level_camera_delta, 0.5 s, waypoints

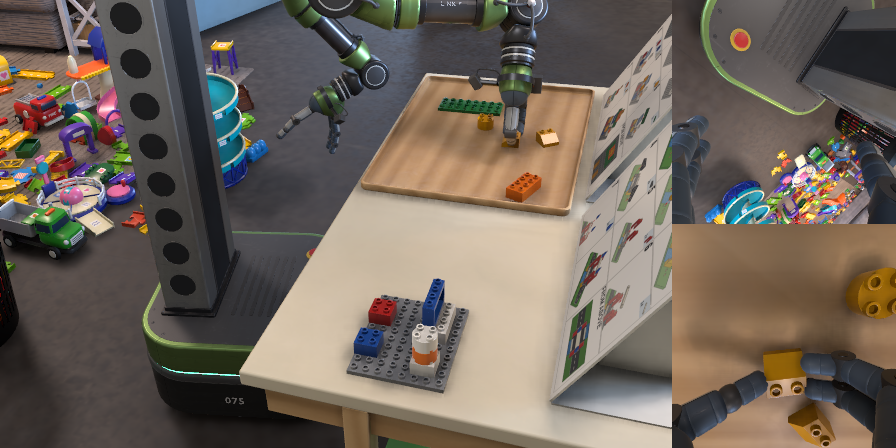R 287 713 1316, 0 100 0, 26 0 97, 25, tips 0 -20 127, 12 21 131, -12 22 131. L -129 921 1763, -50 86 -3, -80 -48 -37, 126, tips 0 75 145, 12 -74 147, -12 -74 147. Base. Camera 1478, -3 56 83, 100 6 0

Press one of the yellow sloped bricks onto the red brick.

R407466333502503499485t500511495i500489495m500489495 L500500500 B500500500
